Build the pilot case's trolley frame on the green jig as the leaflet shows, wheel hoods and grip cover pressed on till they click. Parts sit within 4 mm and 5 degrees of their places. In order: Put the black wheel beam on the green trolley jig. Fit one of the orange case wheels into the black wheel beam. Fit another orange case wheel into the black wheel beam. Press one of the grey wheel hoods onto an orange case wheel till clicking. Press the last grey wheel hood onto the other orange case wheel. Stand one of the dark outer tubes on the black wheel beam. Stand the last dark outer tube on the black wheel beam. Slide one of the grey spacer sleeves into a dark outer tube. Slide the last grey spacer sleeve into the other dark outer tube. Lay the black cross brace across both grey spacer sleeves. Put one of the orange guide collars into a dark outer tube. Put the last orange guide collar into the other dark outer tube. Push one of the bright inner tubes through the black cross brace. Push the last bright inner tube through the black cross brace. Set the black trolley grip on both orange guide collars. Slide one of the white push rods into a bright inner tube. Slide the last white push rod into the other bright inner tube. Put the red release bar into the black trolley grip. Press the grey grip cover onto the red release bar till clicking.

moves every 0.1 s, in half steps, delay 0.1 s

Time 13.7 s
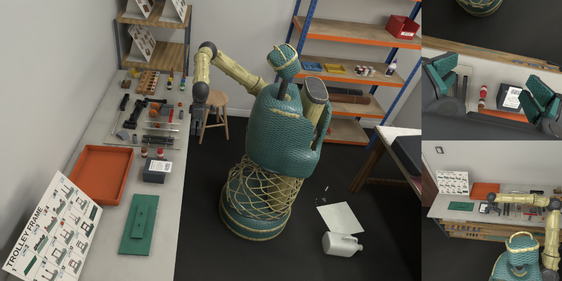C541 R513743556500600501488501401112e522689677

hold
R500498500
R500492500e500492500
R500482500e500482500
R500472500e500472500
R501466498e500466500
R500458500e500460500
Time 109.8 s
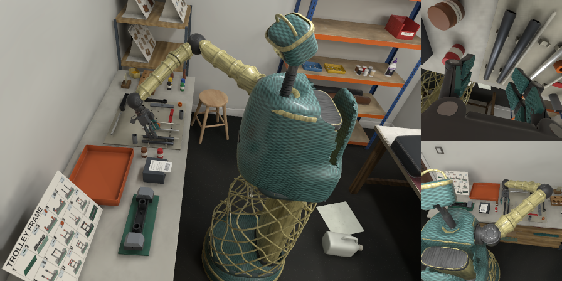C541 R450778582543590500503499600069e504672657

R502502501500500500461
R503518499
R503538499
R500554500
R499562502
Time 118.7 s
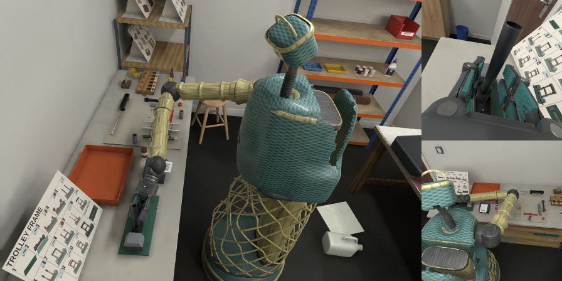C541 R453769433474542413404500529040e474719602

R509486527500500500510
R512480536
R512482536500500500504
R508486529
R505492515
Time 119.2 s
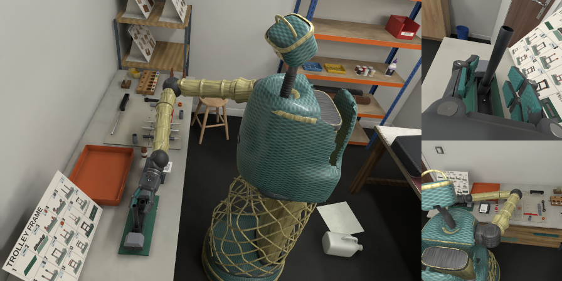C541 R455765441474542413404500529057e476716609

R503496507
hold
hold
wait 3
R499500497
hold
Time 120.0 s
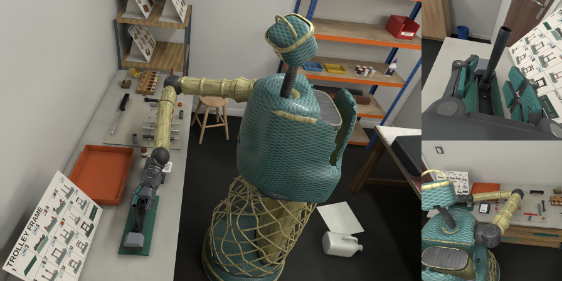C541 R456764443474542413404500529057e476715611

hold
hold
R500500519504504498500
R499500542508510495503
R498500570513518491500
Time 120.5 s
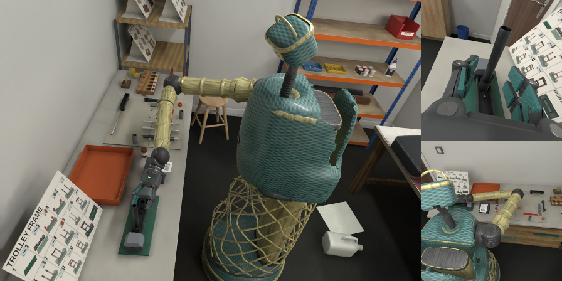C541 R455764445472544415405501531057e477713614

R499500587516522489505
R497500598519524486500e523454565
R496502602519524486500e527456562
R495502608520526487500e528450561
R495502608521526485504e527446558
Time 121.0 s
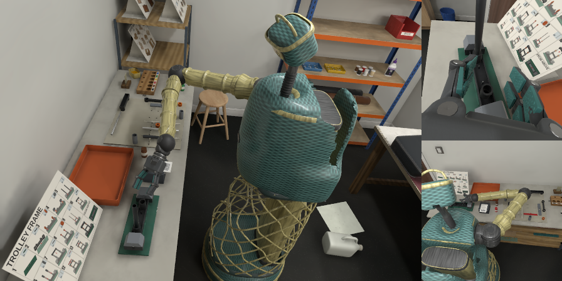C541 R455764471462560430414505551062e484703631

R496500607521526485500
R496502607521526485500
R495502608521528485500
R495502608521528485504
R496502607521526485500e535462546
